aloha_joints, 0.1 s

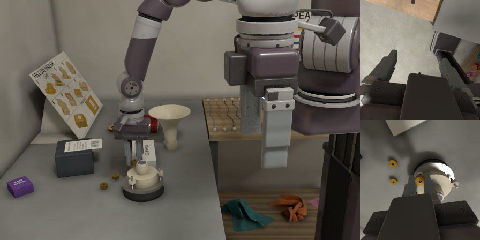R joints -12 50 29 79 1 21 112, 470 -98 899, 1 1 -100, -98 18 -1, 20. L joints 51 1 26 98 0 55 -51, 277 461 1195, -1 0 -100, 0 -100 0, 94. Torso joints 842. Base. Camera 416 905 1399, -7 -93 -36, -100 9 -3
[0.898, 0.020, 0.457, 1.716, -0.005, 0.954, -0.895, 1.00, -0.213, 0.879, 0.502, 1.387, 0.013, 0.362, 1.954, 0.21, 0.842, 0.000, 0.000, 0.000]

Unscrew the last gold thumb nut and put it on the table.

[0.898, 0.019, 0.457, 1.716, -0.004, 0.953, -0.896, 1.00, -0.214, 0.874, 0.508, 1.389, 0.006, 0.358, 1.452, 0.15, 0.842, 0.000, 0.000, 0.000]
